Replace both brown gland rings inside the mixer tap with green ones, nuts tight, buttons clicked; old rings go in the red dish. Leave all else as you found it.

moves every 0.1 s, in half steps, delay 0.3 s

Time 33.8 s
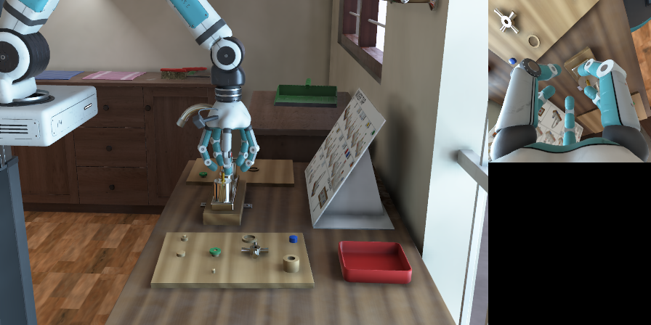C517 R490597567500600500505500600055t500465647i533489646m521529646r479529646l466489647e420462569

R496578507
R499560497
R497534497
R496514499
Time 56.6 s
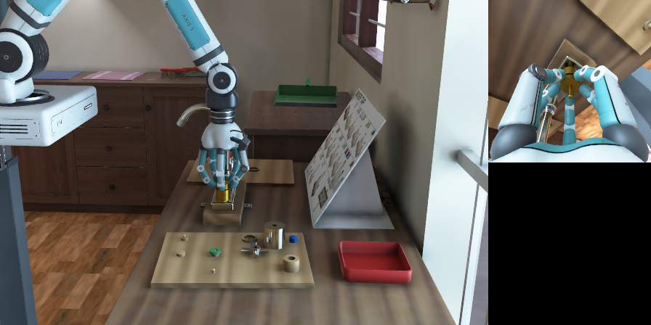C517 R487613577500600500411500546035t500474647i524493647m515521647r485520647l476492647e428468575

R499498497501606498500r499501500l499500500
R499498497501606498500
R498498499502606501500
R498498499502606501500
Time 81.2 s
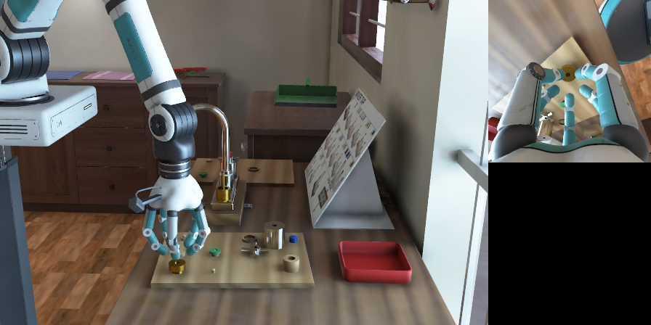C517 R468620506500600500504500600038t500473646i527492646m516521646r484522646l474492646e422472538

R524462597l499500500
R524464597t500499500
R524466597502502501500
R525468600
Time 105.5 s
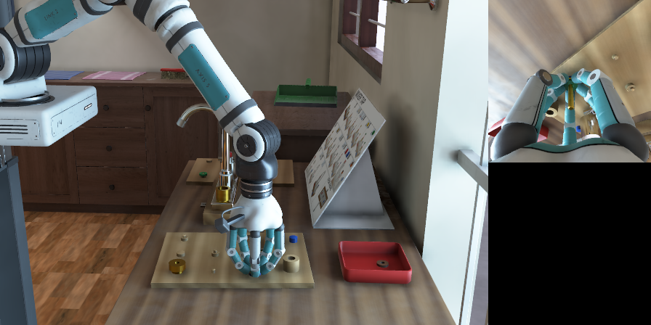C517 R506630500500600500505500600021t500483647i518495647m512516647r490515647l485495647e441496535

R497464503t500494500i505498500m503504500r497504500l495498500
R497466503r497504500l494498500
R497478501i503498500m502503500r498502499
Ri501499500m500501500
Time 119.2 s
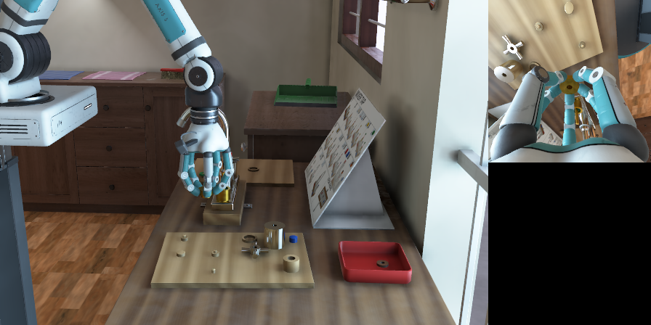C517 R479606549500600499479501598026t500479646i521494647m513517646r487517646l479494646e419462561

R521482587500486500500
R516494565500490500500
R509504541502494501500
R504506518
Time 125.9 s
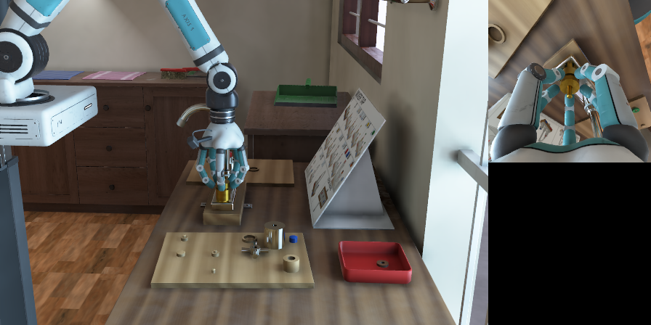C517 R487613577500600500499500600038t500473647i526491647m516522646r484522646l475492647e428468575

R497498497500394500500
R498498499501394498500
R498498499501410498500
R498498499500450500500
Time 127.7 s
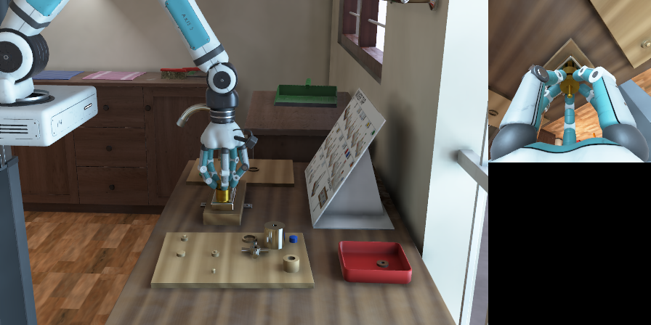C517 R487613577500600500402500519030t500477647i521493647m514519647r487518647l478493647e428468575

R498498499500606500500t500513494i483506491m489485491r509486491l517506491
R496498499500606500500m488485490
R496498499500606500500i483505490
R498498499500608500500
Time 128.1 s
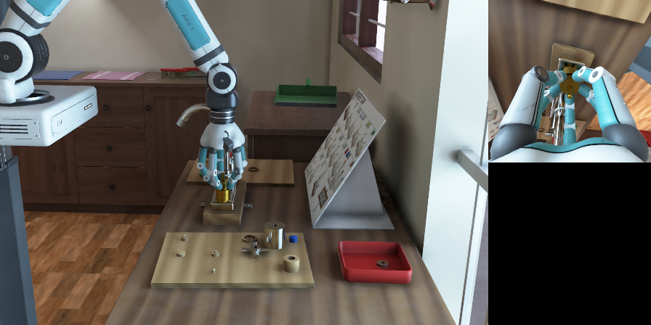C517 R487613577500600500436500577028t500478646i520493646m513518646r488517646l480493646e428468575

R498498499500608500500
R498498499500606500500
R498498499500606500500
R498498499500606500500
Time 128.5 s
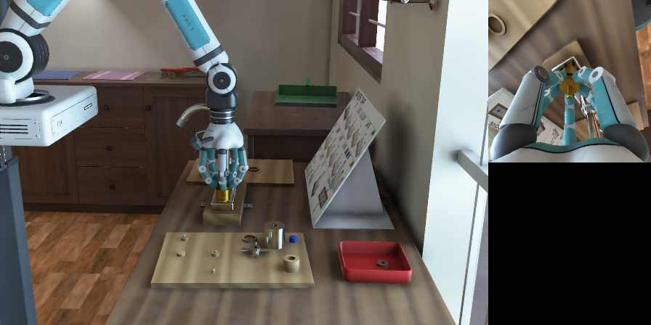C517 R487613577500600500509500600027t500479647i520493646m513518646r488517646l480493646e428468575

R498498499500606500500
R498498499501606498500
R498498499501590498500
R499496497500550500500
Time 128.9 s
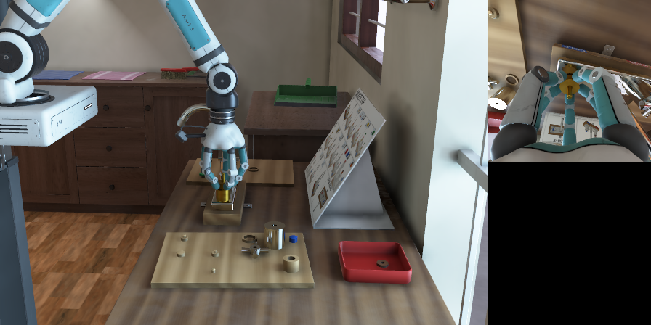C517 R487614577500600500577501564027t500479647i520493646m513518646r488517646l480493646e428468575

R499496497502516501500t500511494i485505492m490486492r509487492l515505492
Rt500509495i489504494m493489494r506490494l512504494
hold
Rt500506498i493502497m495494497r504494497l507503497
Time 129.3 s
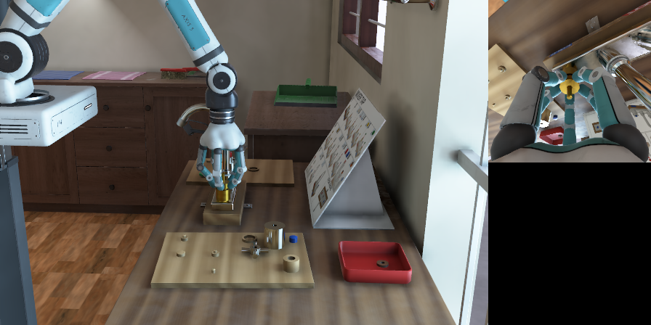C517 R487614577500600499600500509027t500479647i520494646m513518646r488517646l480493646e428468575

Rt500501500i498500500m499499500r501499500l501501500
Rt500499500i500500499m500501500r500501500l499500500
Ri500500499
Ri500500499m500501499r500500499
R496498499500498500500t500499499i501500499m500501499r499501499l499500499
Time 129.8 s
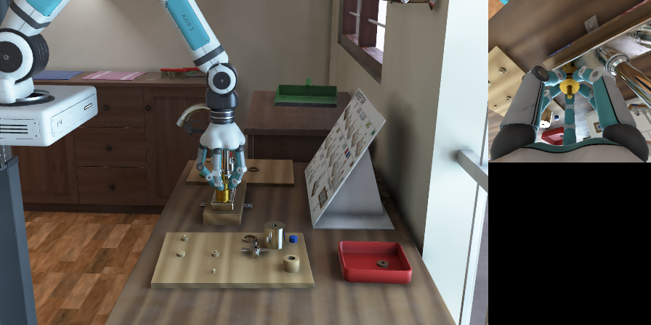C517 R487613577500600500600500508030t500477647i521493647m514519647r487518647l478492647e428468575

R496498499500482500500t500497500i503499500m502503500r498503500l497499500
R498498499500444500500i503499500m502503500r498503500l496499500
R498498499500410500500t500498500i502499500m501501500l498499500
R499500497500396500500t500499500r499501500l499500500
R499500497500394500500i501500500
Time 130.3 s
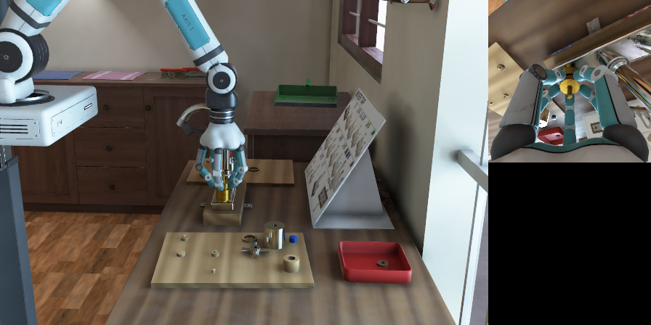C517 R487613577500600500598500519035t500475646i523493646m515521646r486520646l476492646e428468575

R499498497500394500500
R496498499500394500500i501500501
R496498499501394498500
R498498499501394498500
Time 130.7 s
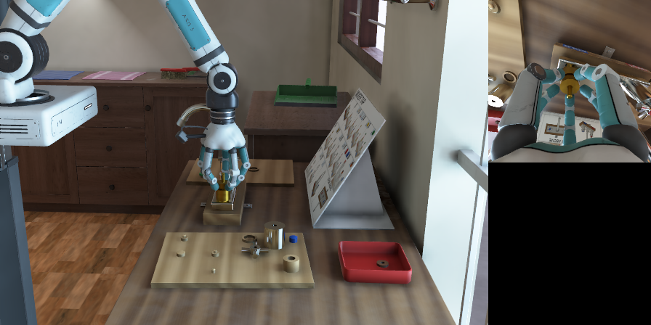C517 R487614577500600500558500581038t500473647i525492646m516522646r485522646l475492647e428468575

R499498497500394500500
R499498497500392500500
R498498499500392500500
R498498499500394500500
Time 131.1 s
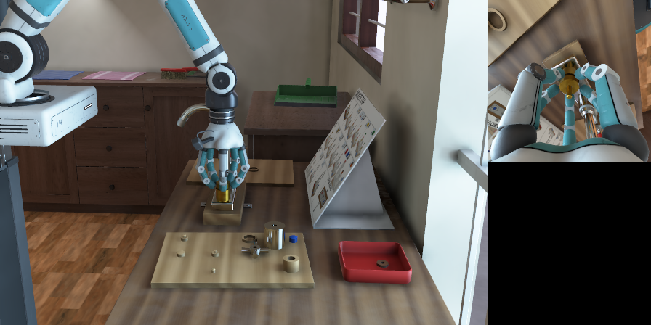C517 R487613577500600500484500599038t500473647i526492647m516522646r485522646l475492647e428468575

R498498499500394500500
R497498497500394500500
R497498497501422498500
R499498497501464498500
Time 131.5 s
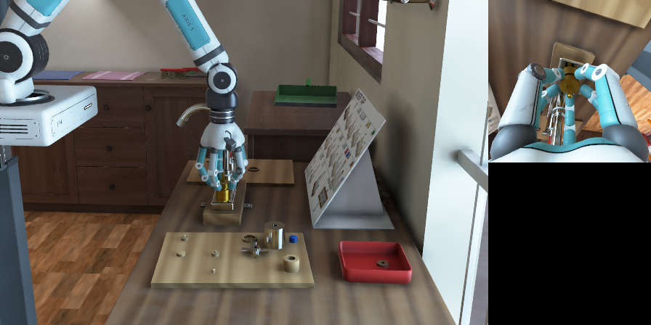C517 R487613577500600500418500558038t500473647i526492647m516522646r485522646l475492647e428468575

R498498499
hold
Ri499500500
Rt500504500i496501500m498497500r502497500l503501500
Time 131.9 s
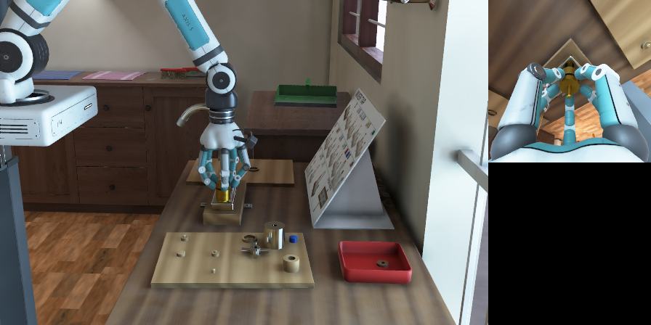C517 R487613577500600500401500516038t500473647i526492647m516522646r485522646l475492647e428468575

Rt500505500i495502500m497496500r502496500l505502500
Rt500505500i495502500r503496500
Rt500500499i494502500m497496500r503496500l505502500
Rt500499500i499500500m497496500r500499500l505502500
R498498499500502500500t500505497i493502496m497495497r503495497l505502497
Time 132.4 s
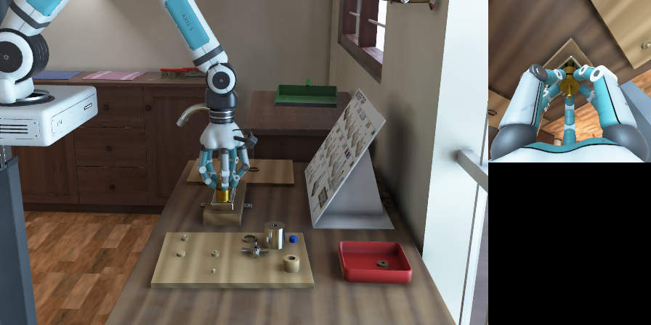C517 R487613577500600500401500516032t500476647i523493647m514519647r486519647l478493647e428468575

R499500497500528500500t500511496i487504493m493490494r507490494l512504494
R499500497500570500500t500515493i480507489m489485489r511485490l518506489
R499498497500598500500r511485490
R498498499500606500500i482507490r510484490
R496498499500606500500l518504490
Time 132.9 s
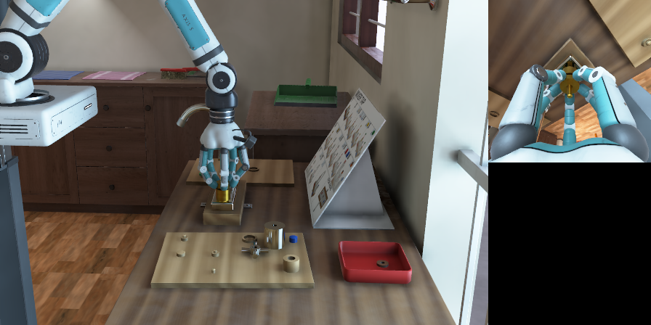C517 R487613577500600500403500524029t500477646i521493647m513517647r487518646l479494647e428468575

R496498499500606500500
R498498499500606500500
R498498499500606500500
R498498499500606500500
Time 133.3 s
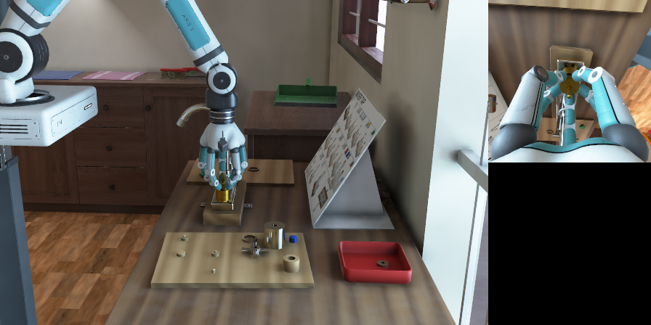C517 R487614577500600500445500584027t500478646i520493647m512517646r487518646l480494646e428468575

R498498499503606499500
R498498499501608498500i483508490
R498498499500608500500
R498498499502606501500
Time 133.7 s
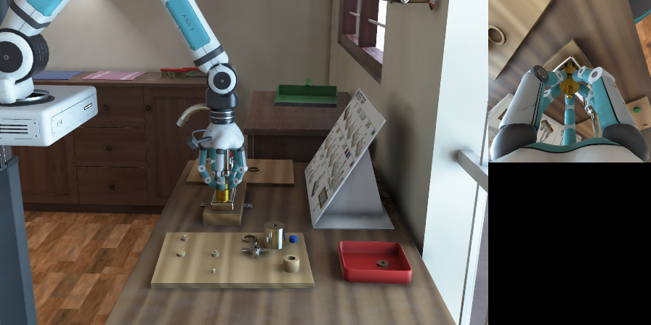C517 R487614577500600499520501598027t500478646i520493647m512517646r487518646l480494646e428468575

R499498497502606501500
R498498499500602500500
R498498499500568500500
hold
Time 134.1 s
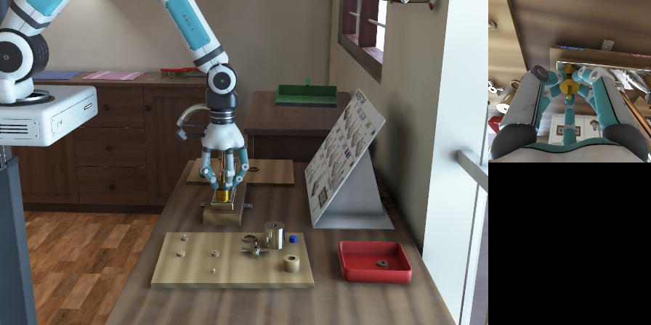C517 R487614577500600500584500555027t500478646i520493647m512517646r487518646l480494646e428468575

hold
hold
Rt500507497i491505495m494492495r506491495l510503495
Rt500501500i499500500m499499500r501499500l501500500
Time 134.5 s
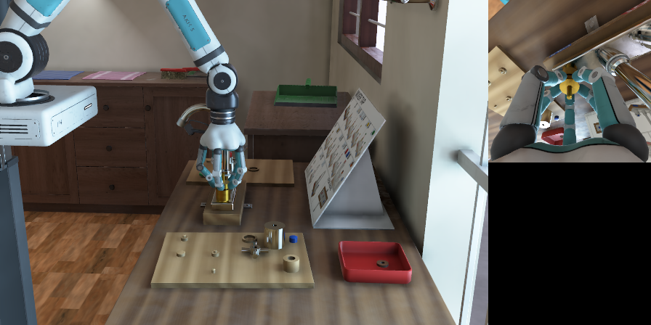C517 R487614577499600500600501508027t500478646i520493647m512517646r487518646l480494646e428468575

Rt500499500i501500500m500501500r500501500l499500500
hold
Rt500499499i501500499m501500499r500500499l500500499
R497498497500492500500m501500499r500500499l500500499
R497498497500456500500t500497500i503499500m502502500r498502500l498499500
R498498499501416498500t500497500m502502500l497499500
R498498499501398498500t500498500m502502500r499502500l498499500
R498498499500394500500t500501500m501501500
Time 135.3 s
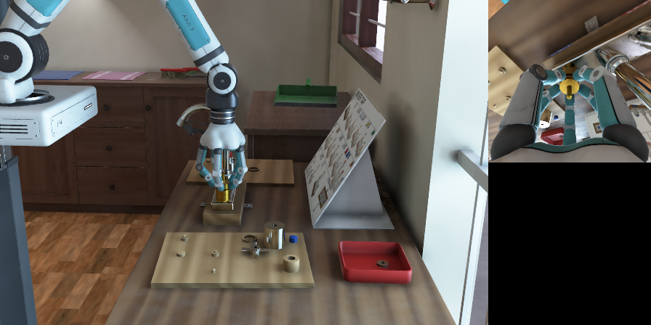C517 R487614577499600500599501511032t500476646i522493646m513519646r486520646l478493647e428468575

R499498497500394500500t500501500i501500500l499500500
R499498497500394500500t500500501l499499500
R497498497500394500500t500499500
R498498499500394500500t500499500i501500500m501500500r499500500
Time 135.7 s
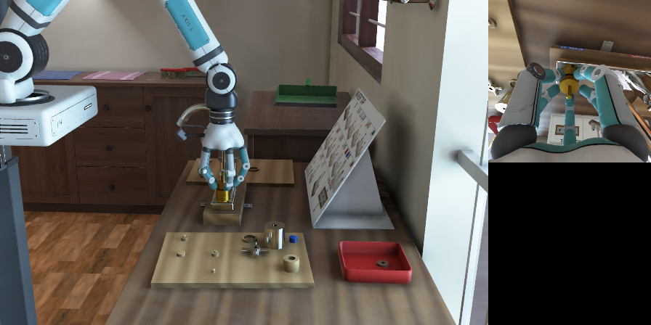C517 R487614577500600500570500571037t500474646i525492647m515521646r485522646l475492647e428468575

R498498499500394500500
R498498499500394500500
R497498497500394500500
R499498497501394498500
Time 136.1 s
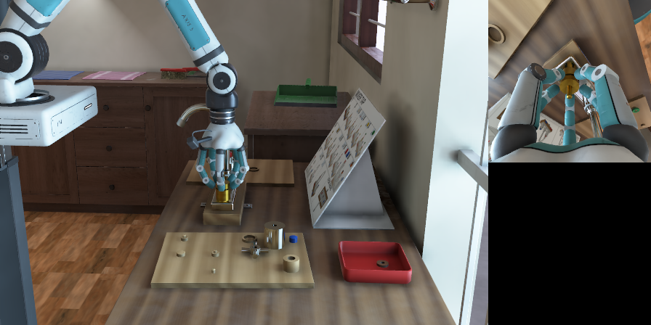C517 R487614577500600500499500600037t500474646i525492647m515521646r485522646l475492647e428468575

R498498499501394498500
R498498499500394500500
R499498497500410500500
R499498497500450500500
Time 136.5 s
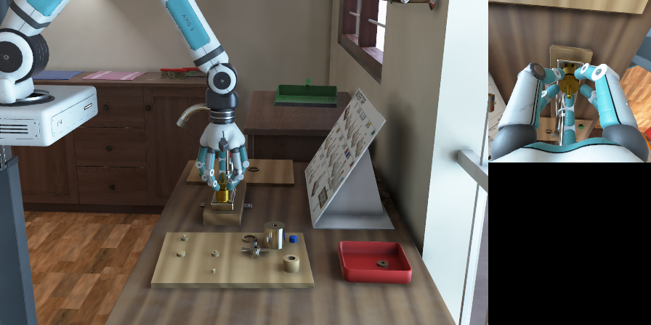C517 R487614577500600500429500570038t500473646i526492647m516521646r484522646l475492647e428468575

R496498499500484500500
hold
hold
Rt500502500i497501500m499499500r501498500l503501500
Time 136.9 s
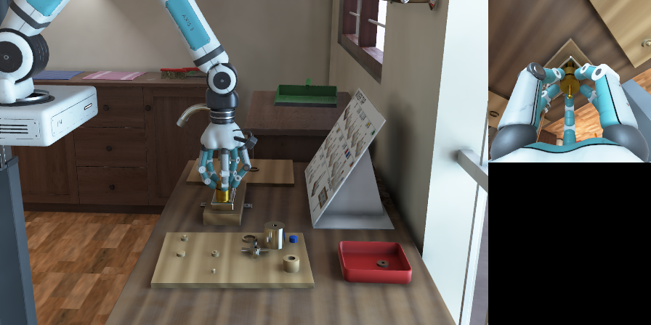C517 R487613577500600500401500517038t500473646i526492647m516521646r484522646l475492647e428468575

R499500497t500504500i495502500m497497500r503497500l505502500
Rt500504500i495502500
Rt500504500i494502500m497497500r503497500l505502500
R498498499500502500500t500504500i499500499m497496500r502496500l500500499
R498498499500510500500t500499500m499498500r502496500l500500499
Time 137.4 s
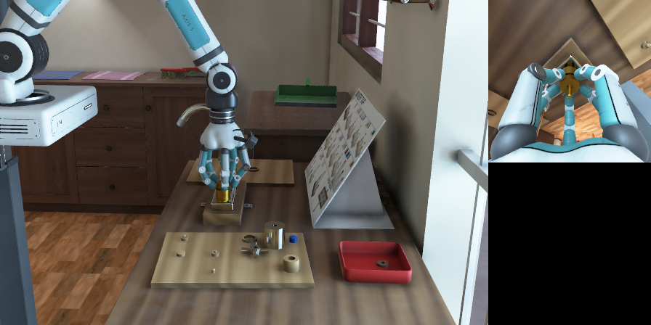C517 R487614577500600500401500516035t500475646i524492647m515521646r485521646l476492647e428468575

R498498499500544500500t500503498i492502496m498496498r502496498l507502497
R498498499501582498500t500508496i485505493m493491494r506491494l514504494
R499498497501602498500t500513493i480507489m489487490r509487490l520505490
R499498497500606500500t500513494i480507490m488487490r509486491
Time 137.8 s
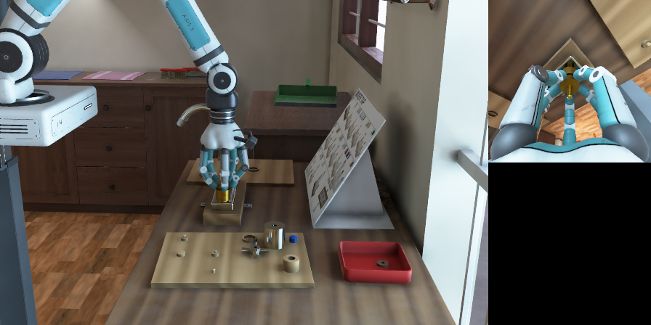C517 R487614577500600500402500519029t500477647i523493647m513518647r487518647l477493647e428468575

R499498497500606500500i481506490l519504490
R498496499500606500500
R498498499500608500500i481505490m489487491r510487491
R498498499500608500500
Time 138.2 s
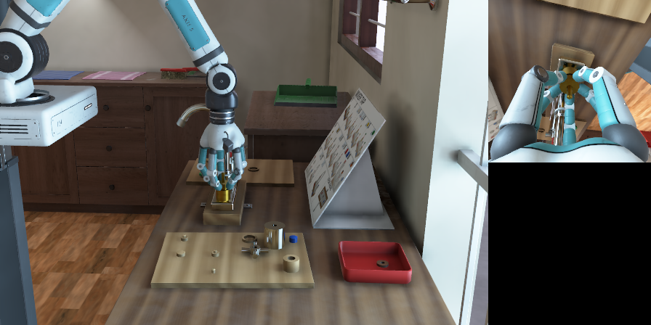C517 R487614577500600500436500577026t500479646i521494646m513517646r488517646l479494646e428468575

R498498499501606498500
R499498497501606498500
R497498497502606501500
R498498499502606501500
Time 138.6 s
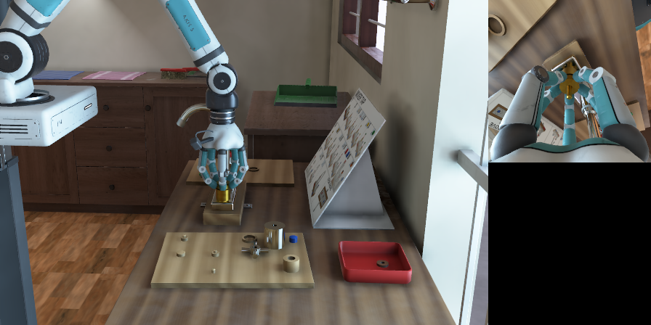C517 R487614577500600499509501600026t500479646i521494646m513517646r487517646l479494646e428468575

R498498499500606500500t500512494i481504490l520503490
R496498499500606500500
R496498499501590498500
R496498499501550498500
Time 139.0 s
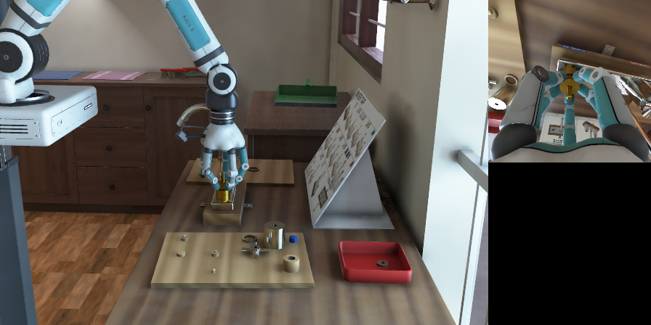C517 R487614577500600500577500564026t500479646i521494646m513517646r487517646l479494646e428468575

R498496499500516500500
hold
Ri481504491m488488491r511487491l520502490
Rt500507496i488502495m493492495r507492495l512501494
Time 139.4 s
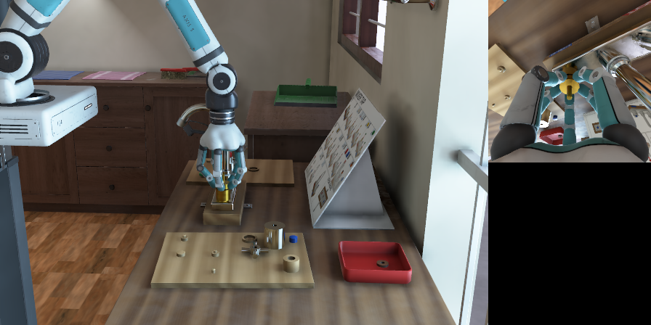C517 R487614577500600500600500509026t500479646i521494646m513517646r487517646l479494646e428468575

Rt500501499i498500499m499499499r501499499l502500499
Rt500499500i501500500m501500500r500501500l499500500
Rm501500500
Rt500499500i501500500m501500500r500500499
Rm500501500r500500499l500500499
R497498497500482500500t500497499i503499499m502503499r499502499l498499499
R497498497500442500500t500498500r498502500
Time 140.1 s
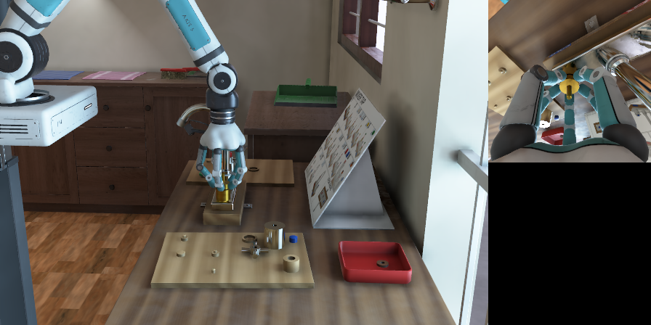C517 R487614577500600499600500508030t500477646i522494647m514518646r486519646l477494647e428468575

R498498499502408501500i502499500m501501500l498499500
R498500499502396501500r500501500
R499500497500394500500i501499500m500500501
R499498497501394498500t500499500m500501500r500501500
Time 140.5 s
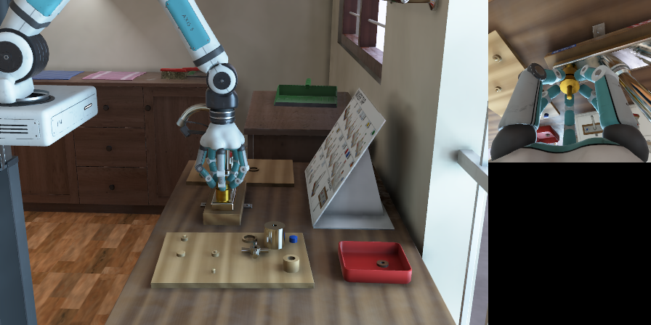C517 R487614577500600500593500536035t500475646i525493646m515520645r485520646l475493646e428468575

R498498499501394498500r500501501l500499500
R496498499500394500500m501501500r499501501
R499498497500394500500
R499498497500394500500
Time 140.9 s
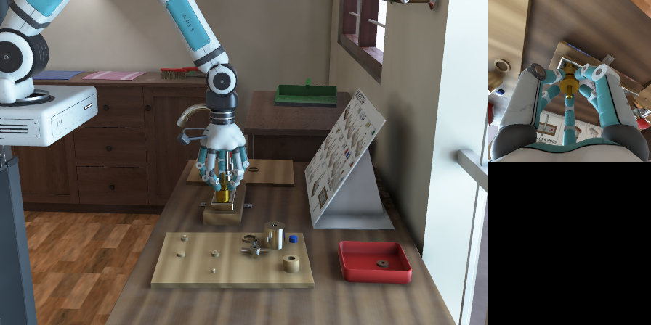C517 R487614577500600500541500591036t500474646i526492646m515521646r485521646l475493646e428468575

R499498497500394500500
R496498499500394500500
R498498499501394498500
R498498499501394498500
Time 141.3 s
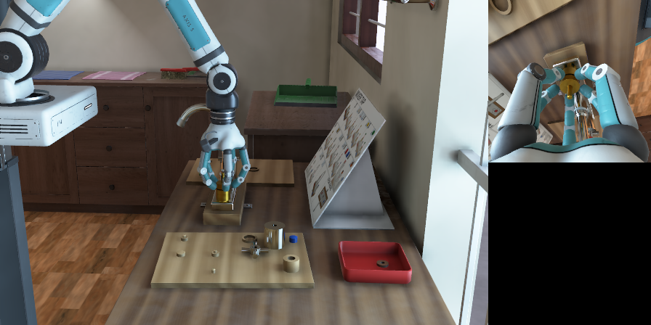C517 R487614577500600500465500594037t500473646i526492646m516521646r484522647l475492646e428468575

R499498497500394500500
R499498497500420500500
R498498499500462500500
R496498499
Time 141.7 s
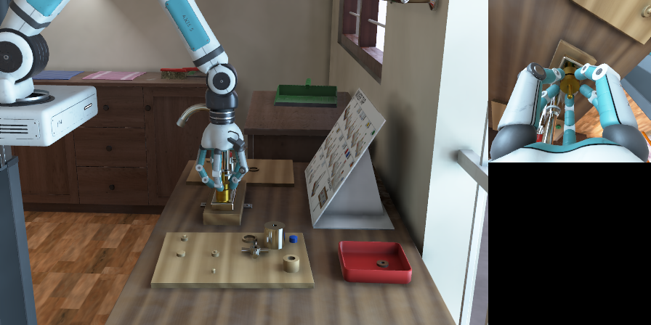C517 R487614577500600500409500541037t500473646i526492646m516521646r484522647l475492646e428468575

hold
hold
Rt500503500i497501500m498498500r502497500l503501500
Rt500504500i496501500m497497500r503496500l504501500
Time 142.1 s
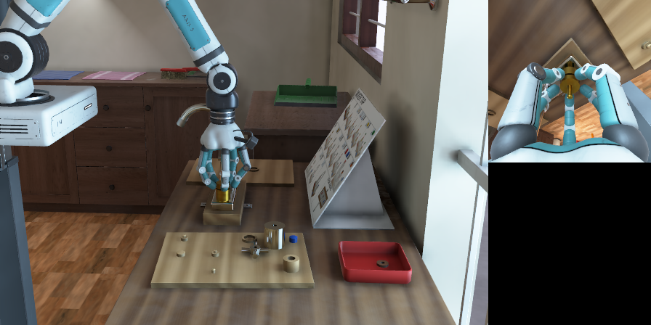C517 R487614577500600500401500516037t500473646i526492646m516521646r484522647l475492646e428468575

R499498497500502500500t500504500i496501500
Rt500504500i496501500m497497500r503496500l504501500
Rt500499500i496501500m501500500r503496500l505501500
Ri495501500m501500500r500500499l500499500
R498500499501528498500t500504498i495501497m497495497r504495497l505502497
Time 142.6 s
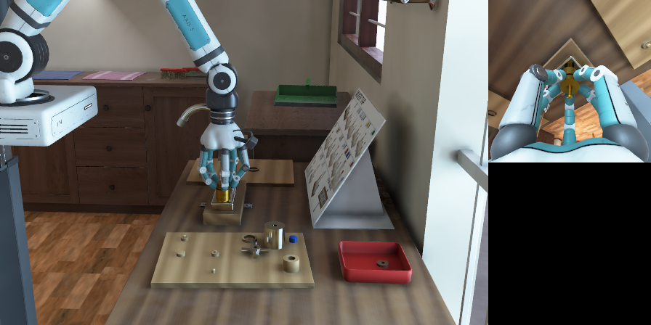C517 R487614577500600500401500517031t500477647i522493646m514520647r486519647l478493647e428468575

R498500499501570498500t500510496i489503493m492489494r508490493l512504493
R498500499500598500500t500511496i488504493m491489494r508488493l513504493
R498498499500606500500t500510496i487505493m492489494r508487493
R496498499500606500500t500512494i485506492m490487492r508485491l515504492
R497498497500606500500t500513493i483507491m489486491r509484490l516505491
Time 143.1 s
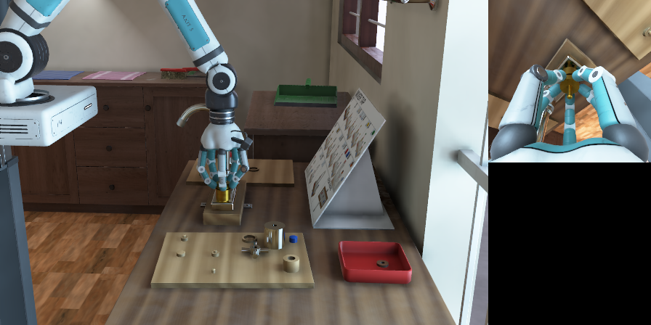C517 R487614577500600500408500540029t500477646i521493646m514518646r488518646l479493646e428468575

R497498497500606500500m490486491
R498498499500608500500i484506491
R498498499500608500500
R498498499500606500500
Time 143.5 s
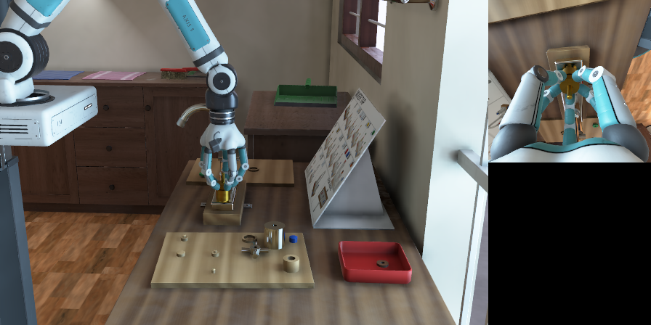C517 R487614577500600500463500593027t500478646i520493646m513518646r488517646l480493646e428468575

R498498499501606498500
R496498499501606498500
R496498499502606501500
R498498499502606501500
